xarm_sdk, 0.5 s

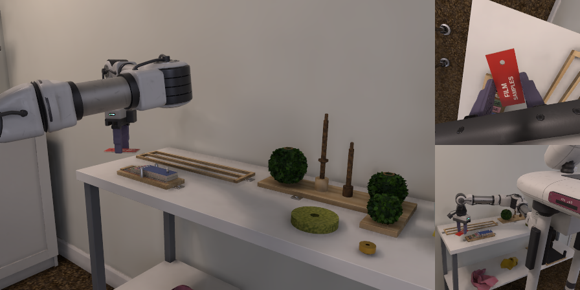R 722 248 850, -1 -1 -100, 87 49 -1, 41. Base. Camera 46 -623 1105, 78 59 -23, 61 -80 0
arm.set_servo_cartesian([722.3, 248.4, 849.5, -179.3, -0.1, 119.1])
arm.set_gripper_position(316)
base.move(0.0, 0.0, 0.0)

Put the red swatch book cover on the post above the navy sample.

arm.set_servo_cartesian([719.9, 204.5, 849.0, -179.6, 0.6, 57.0])
arm.set_gripper_position(244)
base.move(-0.1, 0.1, 0.0)
